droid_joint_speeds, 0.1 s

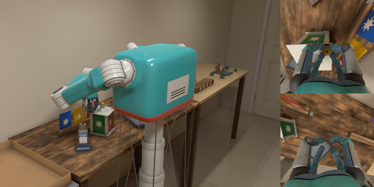R joints 49 58 -42 124 -116 96 -2, 437 -252 268, 31 2 -95, -36 -92 -14, 24, tips 0 -19 123, 19 0 123, 0 19 123, -19 0 123. L joints 54 24 -57 99 -121 101 138, 405 74 156, 1 -1 -100, 44 90 -1, 19, tips 0 16 122, 16 0 122, 0 -16 122, -16 0 122. Torso joints 613. Base. Camera -800 1154 829, 58 -74 -33, -78 -62 3

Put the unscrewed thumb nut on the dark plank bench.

[0.00, 0.00, 0.00, 0.00, 0.00, 0.00, 0.00, 0.81, 0.000, 0.000, 0.000, 0.000, 0.000, 0.000, 0.000, 0.000, 0.000, 0.000, 0.000, 0.000, 0.03, 0.03, 0.04, 0.06, 0.06, 0.06, 0.02, 0.96, 0.000, 0.000, 0.000, 0.000, 0.000, 0.000, 0.000, 0.000, 0.000, 0.000, 0.000, 0.000, 0.000, 0.000, 0.000, 0.00]
